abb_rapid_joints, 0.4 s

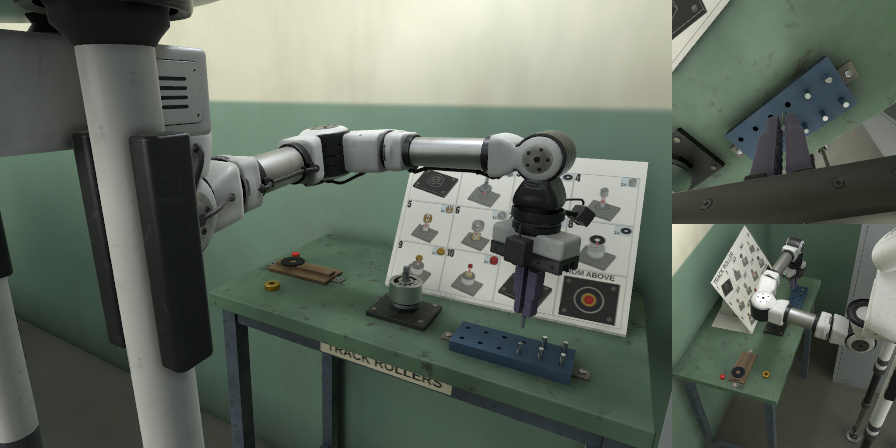R joints -5 94 86 103 85 93 108, 585 -363 76, 1 0 -100, -44 -90 0, 5. Torso joints 618. Base. Camera -85 -439 387, 82 50 -29, 52 -85 0
MoveAbsJ [-5.4,94.3,85.9,103.4,85.3,92.8,107.5], vmax, fine, tool0;
g_MoveTo 5.5;
Set_torso [618.0];
Set_base [0.0,0.0,0.0];

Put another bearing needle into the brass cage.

MoveAbsJ [-16.5,97.0,80.6,110.0,80.5,96.3,111.2], vmax, fine, tool0;
g_MoveTo 0.5;
